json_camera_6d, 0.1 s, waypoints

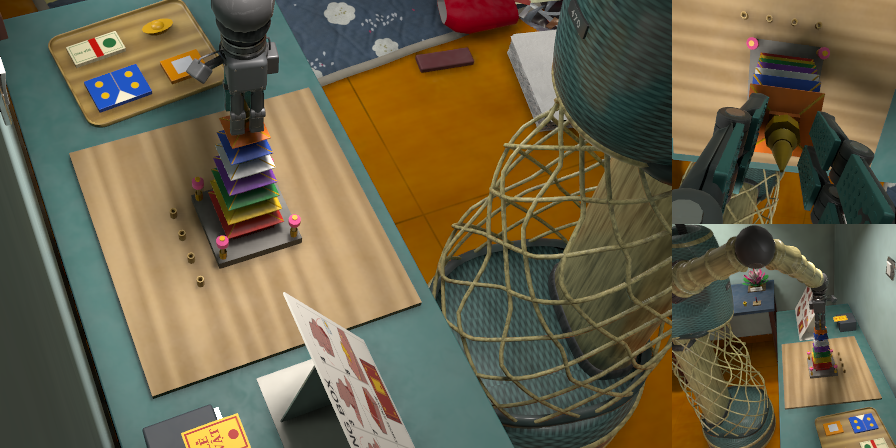R -141 -173 1496, -7 56 83, -23 -82 53, 37. Camera 1478, 7 -55 -83
{"arm": {"position": [-0.141, -0.173, 1.496], "rotation": [-0.971, 0.151, -0.188, -0.229, -0.818, 0.528], "gripper": 0.037}}

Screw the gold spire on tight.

{"arm": {"position": [-0.141, -0.173, 1.496], "rotation": [-0.644, 0.607, -0.465, -0.761, -0.565, 0.317], "gripper": 0.037}}
